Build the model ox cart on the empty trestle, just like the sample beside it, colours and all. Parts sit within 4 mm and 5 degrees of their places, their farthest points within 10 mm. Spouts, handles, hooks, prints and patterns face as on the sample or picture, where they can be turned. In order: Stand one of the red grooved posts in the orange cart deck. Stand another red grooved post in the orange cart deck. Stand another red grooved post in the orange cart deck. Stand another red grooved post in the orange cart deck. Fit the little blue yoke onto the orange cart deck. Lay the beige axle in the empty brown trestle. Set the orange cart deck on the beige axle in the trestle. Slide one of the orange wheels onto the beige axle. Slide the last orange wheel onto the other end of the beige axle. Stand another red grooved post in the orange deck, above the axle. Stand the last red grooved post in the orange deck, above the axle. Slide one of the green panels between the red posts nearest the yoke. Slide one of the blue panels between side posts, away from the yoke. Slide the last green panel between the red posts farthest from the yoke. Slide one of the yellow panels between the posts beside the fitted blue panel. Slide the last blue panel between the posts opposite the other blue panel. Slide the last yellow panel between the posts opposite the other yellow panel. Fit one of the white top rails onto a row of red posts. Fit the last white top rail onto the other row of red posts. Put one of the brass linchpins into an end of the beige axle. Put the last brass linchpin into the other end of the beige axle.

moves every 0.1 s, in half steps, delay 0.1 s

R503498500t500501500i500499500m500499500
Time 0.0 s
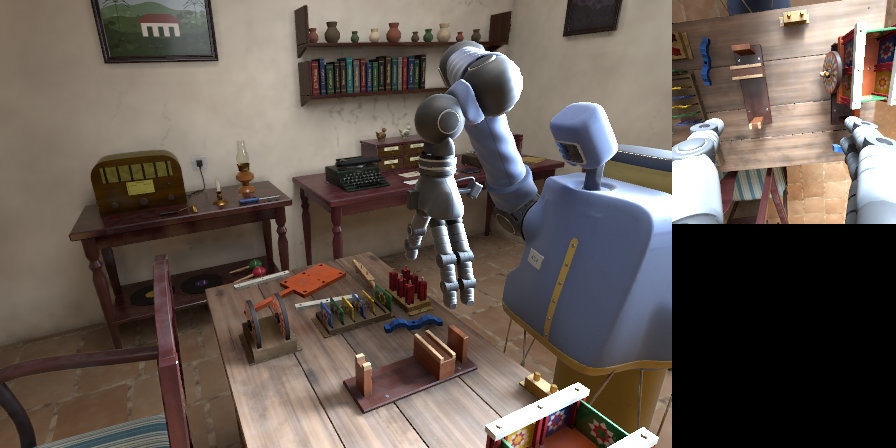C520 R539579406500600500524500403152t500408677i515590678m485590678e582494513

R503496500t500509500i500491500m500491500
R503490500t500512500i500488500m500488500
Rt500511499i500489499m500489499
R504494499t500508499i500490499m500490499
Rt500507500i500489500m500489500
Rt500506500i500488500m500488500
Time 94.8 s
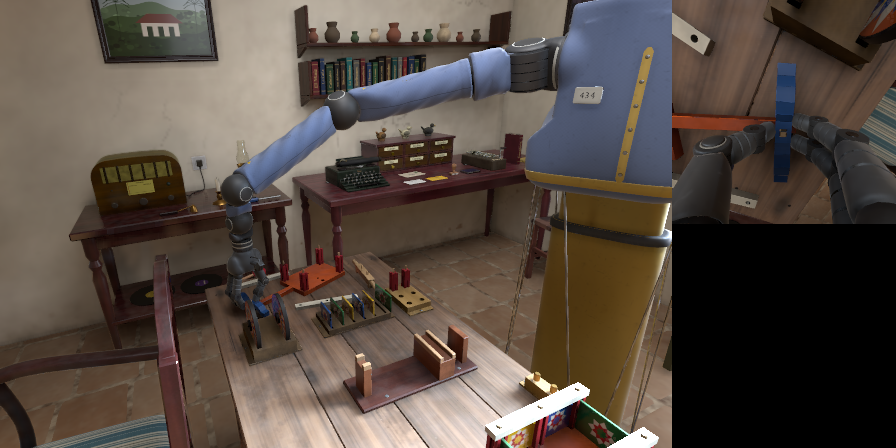C520 R425657516499600499429499429019t500478676i515519678m485520677e506521573

Rt500494500i500509500m500507500
Rt500493500i500507500m500505501
Rt500493500
Rt500496500m500502500
Rt500501500m500501500
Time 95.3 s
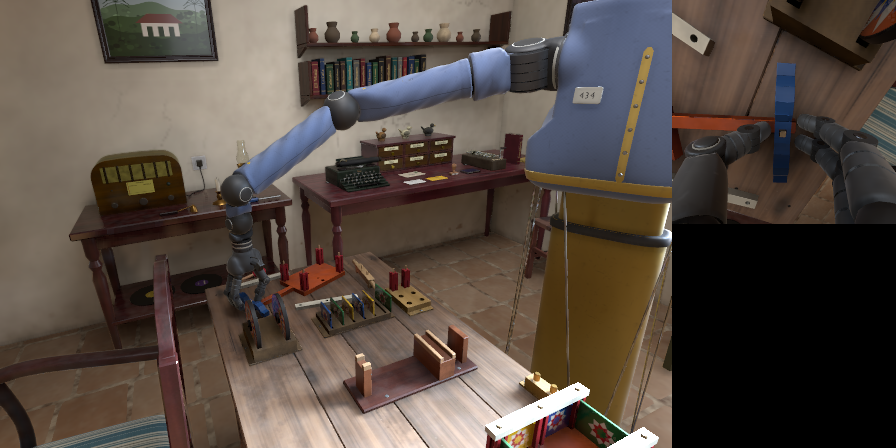C520 R425657516499600499429499429035t500469676i515527678m485526678e506521573

hold
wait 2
R506486500
R508474500t500499500i500501499m500502500
R507450501
R510426504503498500500i500501500
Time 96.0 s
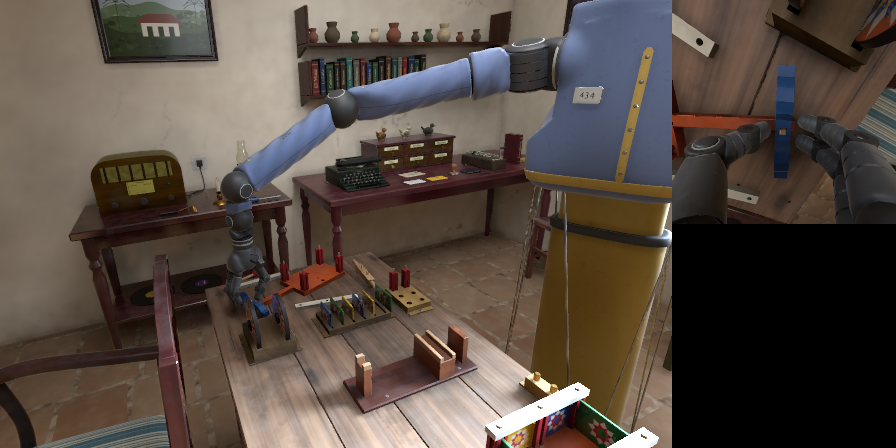C520 R426652516499600499429499429035t500471676i515528678m485528678e506518576

R518410507501488499500
R531412511501476499500
R541438521500468500500
R548468522500464500500e504474538
R550488524500462497500e506482531
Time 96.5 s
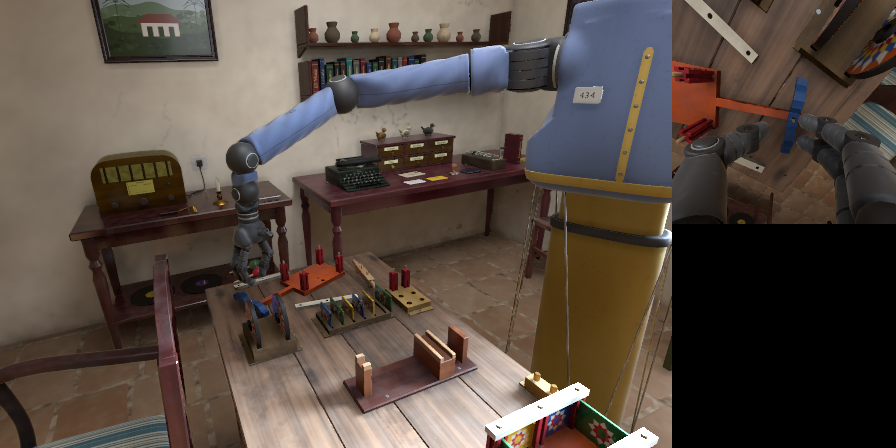C520 R433635519498600500444499417036t500470676i515529678m485529678e507509588

R548492520500462497500e507490530
R548498522501462499500e510500532
R551496522500460500500
R551496522499462499500
R550494524500462497500
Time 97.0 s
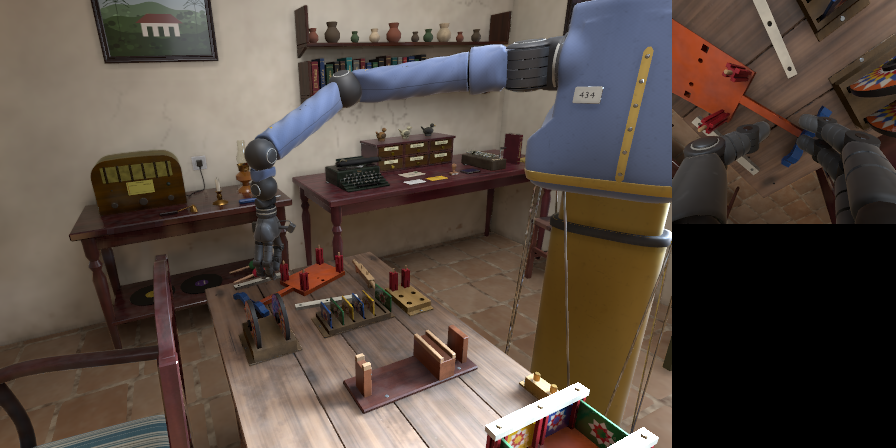C520 R445635525499600500477500403036t500470676i515529678m485529678e510505600

R551496522501462499500
R548498522500462500500
R550498524500462500500
R550496524501462499500
R550496521501462499500
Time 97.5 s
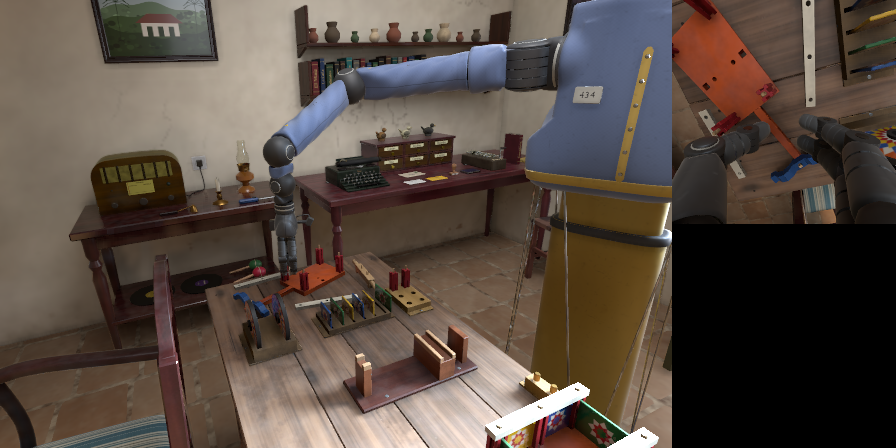C520 R459634532499600500516501401036t500470676i515529678m485529678e515503613

R548496522499462499500
R550496524499462499500
R550496524501462499500
R550496521501462499500e511494523
R550496521500462500500e516490530
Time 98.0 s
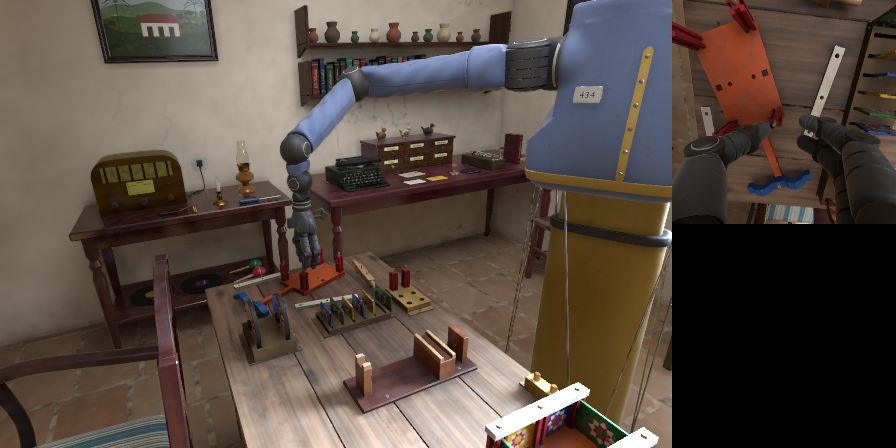C520 R472634538499600501550501413036t500470676i515529678m485529678e520502622

R550496521500462500500
R548496522500464497500
R531496514500478497500
R511498506500492500500
R503498497
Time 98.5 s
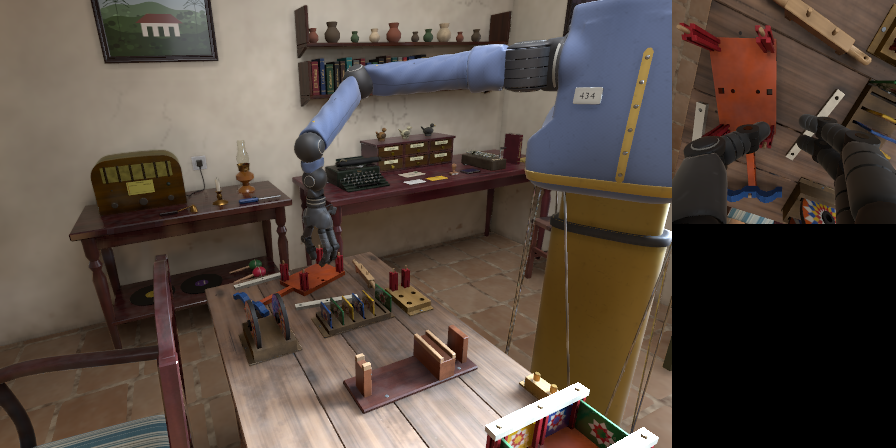C520 R480634542500600500569500428036t500470676i515529678m485529678e524500629

hold
hold
hold
R523496511500484500500
R543496520500468500500
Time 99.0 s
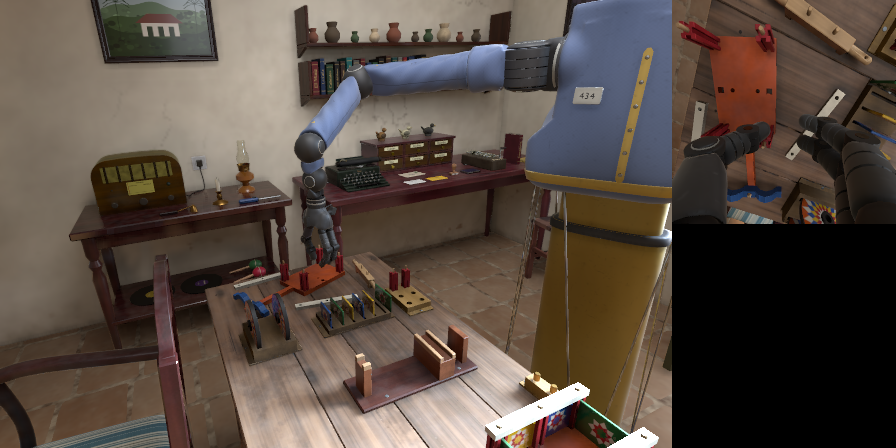C520 R481634542499600500570501429036t500470676i515529678m485529678e524501629

R551496525500462500500
R551496522500462500500
R550496521500462500500
R550496521501462499500
R548498522501462499500
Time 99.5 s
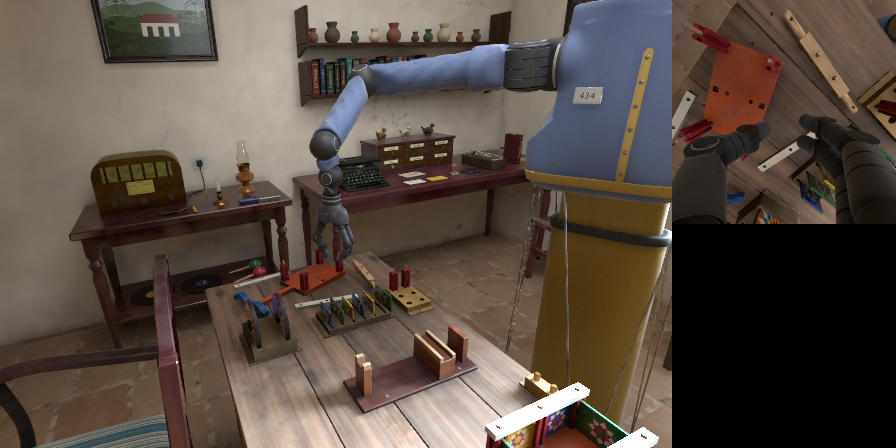C520 R493634548499600500591501457036t500470676i515529678m485529678e529500637

R548498522499460499500
R550496521499462499500
R552496524500462500500
R550502524500462500500
R548508522501462499500
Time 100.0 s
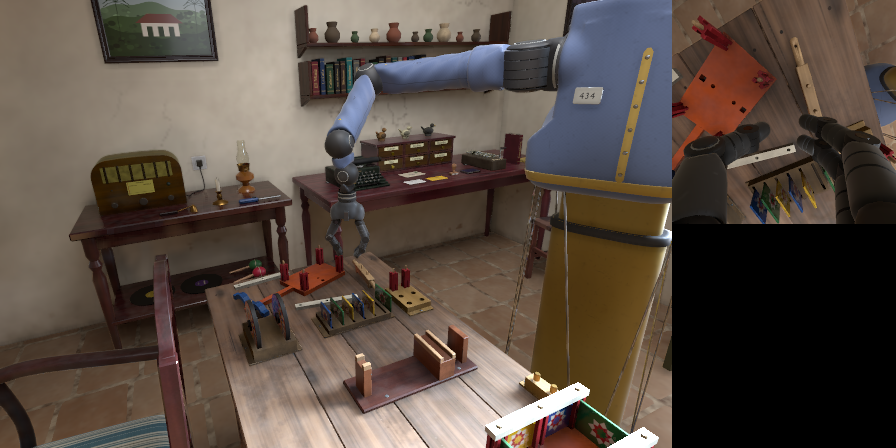C520 R507635555499600500600501496036t500470676i515529678m485529678e536499646

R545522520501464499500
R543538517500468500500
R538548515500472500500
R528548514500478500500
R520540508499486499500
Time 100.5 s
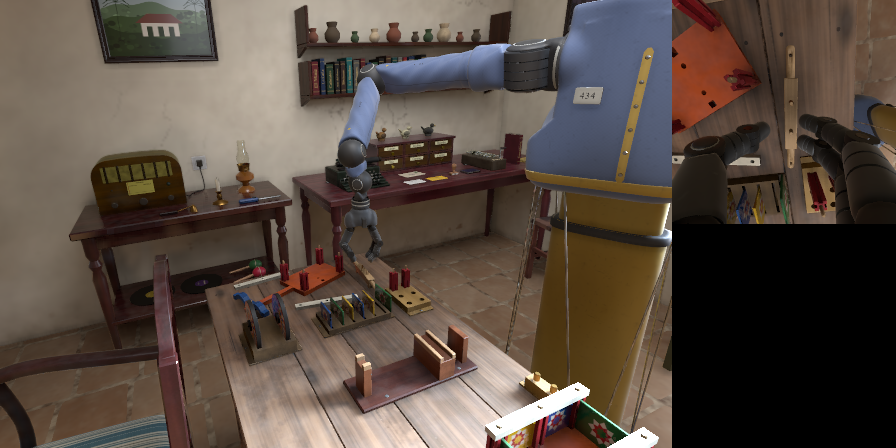C520 R517645559499600501597501524036t500470676i515529678m485529678e537500647

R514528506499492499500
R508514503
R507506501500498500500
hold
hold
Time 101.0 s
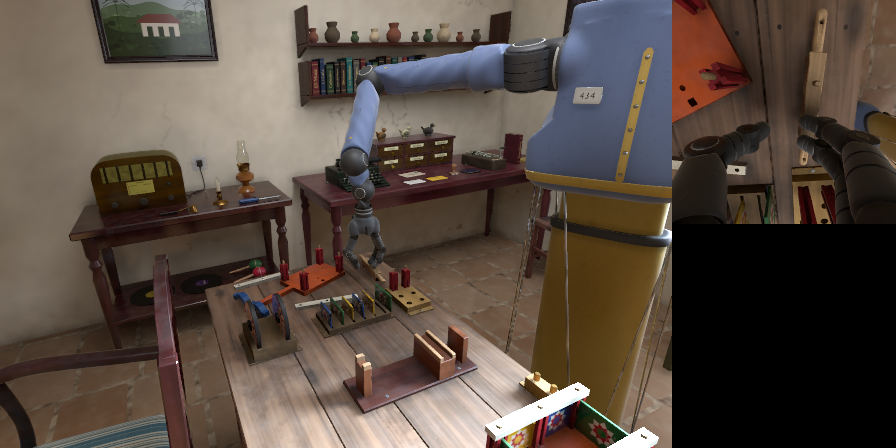C520 R519650560500600501596500529036t500470676i515529678m485529678e537501646

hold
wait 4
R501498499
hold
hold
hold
